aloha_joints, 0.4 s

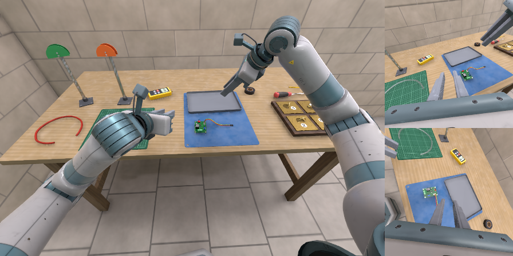R joints 64 47 -35 117 -110 100 -3, 645 -263 191, 49 25 -84, 75 -60 26, 26. L joints 51 14 -50 139 -162 103 47, 576 -23 168, 78 -40 -48, -44 -90 3, 26. Torso joints 596. Camera 135 -18 522, 70 -15 -70, -21 -98 0
[0.884, 0.247, -0.868, 2.426, -2.830, 1.806, 0.819, 0.20, 1.112, 0.812, -0.602, 2.037, -1.915, 1.747, -0.046, 0.20, 0.596]

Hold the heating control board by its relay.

[1.073, 0.177, -1.244, 2.251, -2.887, 1.826, 1.199, 0.20, 1.276, 0.701, -0.943, 1.814, -1.821, 1.787, -0.204, 0.20, 0.596]
